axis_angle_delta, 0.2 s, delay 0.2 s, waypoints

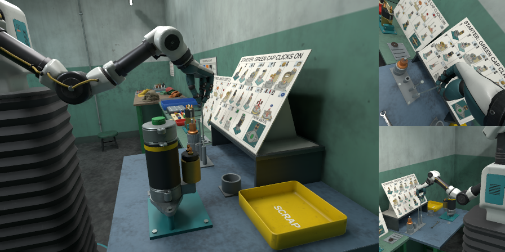R 648 -190 245, 9 -1 -100, 86 50 7, 0, tips 14 38 124, 24 53 125, 6 53 125, -11 43 56, -22 41 51. Base. Camera 460 -960 361, 17 95 -25, 98 -20 -7

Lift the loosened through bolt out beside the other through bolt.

position: 0.1 -0.1 0.0; rotation: -0.62 0.79 -0.02 0.5; thumb: 0.0 0.7 -0.2; index: -0.2 -0.5 -0.2; middle: 0.0 -0.4 -0.2; ring: 0.0 0.0 0.0; little: 0.1 -0.1 0.0
base: 0.0 0.0 0.0
